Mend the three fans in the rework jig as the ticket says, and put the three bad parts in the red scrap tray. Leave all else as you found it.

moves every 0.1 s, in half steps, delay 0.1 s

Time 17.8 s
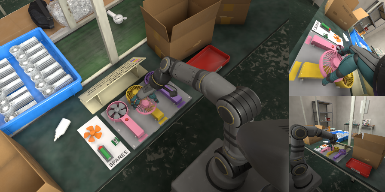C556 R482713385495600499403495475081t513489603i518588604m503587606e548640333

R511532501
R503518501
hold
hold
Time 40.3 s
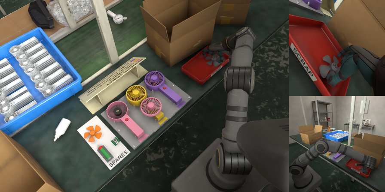C556 R561727454494600504417493555043t512501599i513576599m506536562e561661370

hold
R500498500
R500496500
R500494500
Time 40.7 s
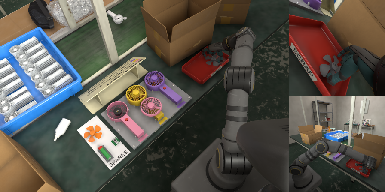C556 R561727454494600504417493555041t513502599i513576599m506536562e561661370

R500492500
R500490500
R498486501
R498486501
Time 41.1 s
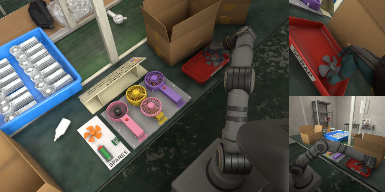C556 R561726454494600504417493555041t513502599i513576599m506536562e561661370

R498484501
R500486500
R500484500
R500486500
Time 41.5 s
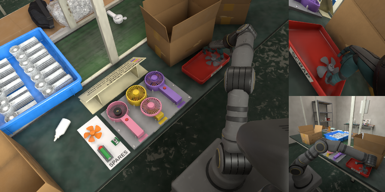C556 R561723454494600504417493555041t513502599i513576599m506536562e561661369

R500490500
hold
hold
hold
R497476499t500505494i500494493
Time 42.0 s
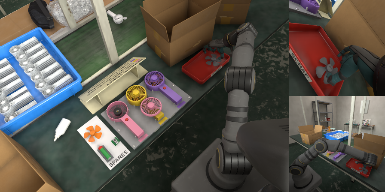C556 R561722454494600504417493555041t513502599i513576599m506536562e561660369

R492454496t501511492i501489492
R464444478t501511493i501489493
R430456459t501509496i501490497
R401474439t501510499i501490500
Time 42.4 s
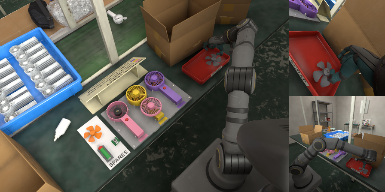C556 R558715452494600504417493555026t513512591i513565592m506536562e560658367

R390486432497500499500t501511499i501489500
R385496429i501495500
R385498429497498497500i500495500
R383500430t500501500i500499500
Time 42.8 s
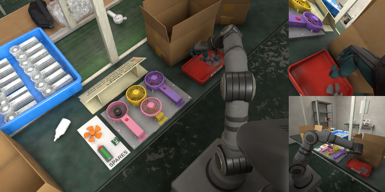C556 R539713441495600503417494555010t514523590i515555591m506536562e554648354

R385500429t499498499i501493497
R385500429497500499500t500497500i500499500
R385498429t500502500
R385498429t501509497i501494497m500500499
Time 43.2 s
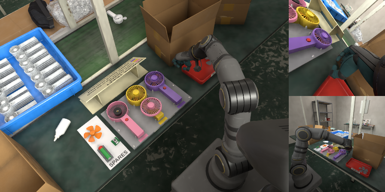C556 R519713428496600502416496555009t514522590i515551591m506536562e550643343

R383500430499500498500t500501500i500501500m500500501
R383500430t500502499i500498499
R383500430497500499500t500498502i499504502
R385500429497500499500
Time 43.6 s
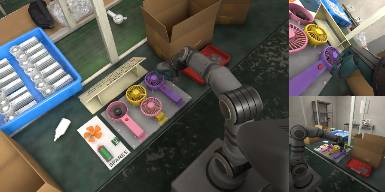C556 R498713416497600502416497555004t514527589i515550590m506536562e549640335

R385498429
R385498429499500498500
R385498429
R385500429497500499500
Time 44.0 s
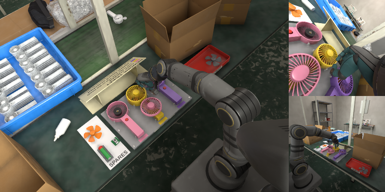C556 R478713403499600501416498555006t515526591i515552591m506536563e547640332

R385500429
R386502431497500499500
R391506434
R419518450
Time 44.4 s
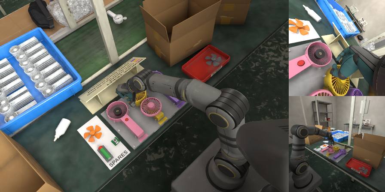C556 R458713391500600500416500555006t515526591i515552591m506536563e541641332

R450530468
R479526488
hold
R498502501
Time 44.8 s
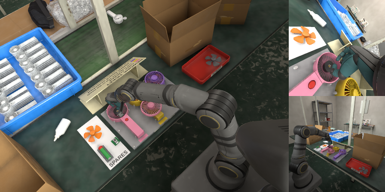C556 R449717385500600500416500555006t515526591i515552591m506536563e534643333

hold
hold
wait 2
R503516501
R503530501
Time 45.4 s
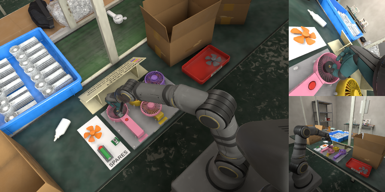C556 R449717385500600500416500555006t515526591i515552591m506536563e534643334

R502540499
R502534499
R502524499
R501516502
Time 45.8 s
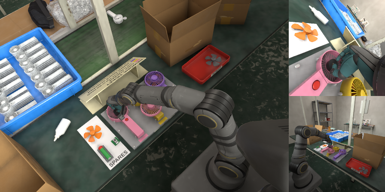C556 R449723385500600500416500555006t515526591i515552591m506536563e533644334

R501512502
R501516502
R500520500i500501501
R502522499
